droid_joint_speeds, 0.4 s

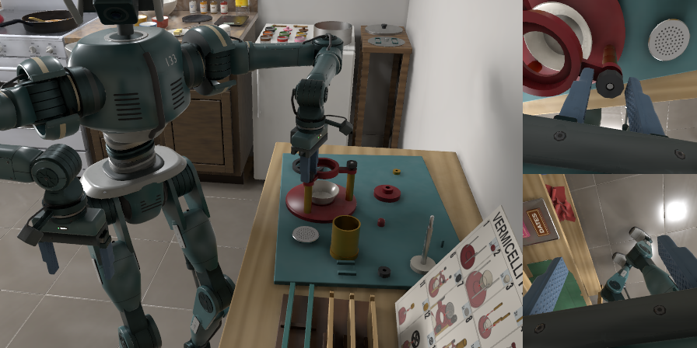R joints 108 68 -108 115 -85 86 -88, 404 -312 1013, 0 -1 -100, -72 -69 1, 96. L joints 89 65 -90 120 -92 89 -102, 388 266 990, 1 0 -100, 38 -92 0, 35. Torso joints 432. Base. Camera 1151 -480 1608, -68 53 -50, 62 78 -1

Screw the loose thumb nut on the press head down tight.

[0.00, 0.00, 0.00, 0.00, 0.00, 0.00, 0.00, 0.13, 0.01, 0.00, -0.01, 0.00, -0.01, -0.01, 1.98, 0.68, 0.000, 0.000, 0.000, 0.000]
